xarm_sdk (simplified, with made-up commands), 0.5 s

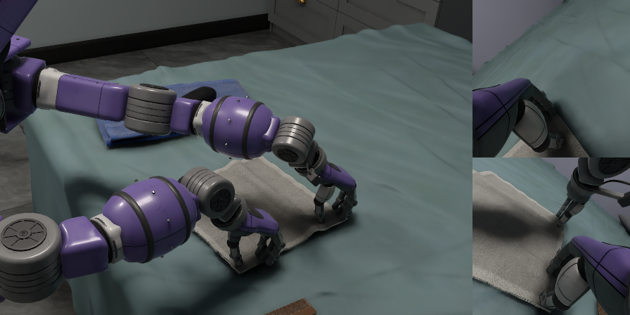R 718 88 16, 1 0 -100, 69 72 1, 32, tips 15 23 124, 21 69 125, 4 70 125, -12 71 122. L 851 262 16, 0 0 -100, -78 -62 0, 32, tips 15 -23 124, 21 -70 125, 4 -70 125, -12 -71 122. Camera 875 -737 767, -19 82 -54, 97 26 5
right.set_servo_cartesian([718.5, 87.8, 16.3, 179.5, 0.1, 136.3])
right.set_gripper_position(282)
right.move_thumb(15.0, 22.9, 124.0)
right.move_index(20.9, 69.5, 125.4)
right.move_middle(4.1, 70.0, 125.1)
right.move_ring(-12.4, 71.1, 121.7)
left.set_servo_cartesian([851.4, 262.1, 16.3, -179.9, -0.2, -51.6])
left.set_gripper_position(285)
left.move_thumb(14.9, -22.9, 124.4)
left.move_index(21.0, -70.2, 125.0)
left.move_middle(3.9, -70.1, 124.8)
left.move_ring(-12.4, -70.9, 121.7)

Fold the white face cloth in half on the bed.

right.set_servo_cartesian([718.2, 87.9, 11.8, 179.8, 0.0, 136.3])
right.set_gripper_position(116)
right.move_thumb(14.9, 30.3, 123.9)
right.move_index(20.8, 66.2, 125.2)
right.move_middle(4.0, 65.1, 125.2)
right.move_ring(-12.4, 66.2, 121.7)
left.set_servo_cartesian([851.4, 262.2, 12.0, -180.1, -0.1, -51.6])
left.set_gripper_position(188)
left.move_thumb(14.8, -27.9, 124.3)
left.move_index(20.9, -62.8, 125.8)
left.move_middle(3.9, -65.1, 125.1)
left.move_ring(-12.4, -65.9, 121.7)
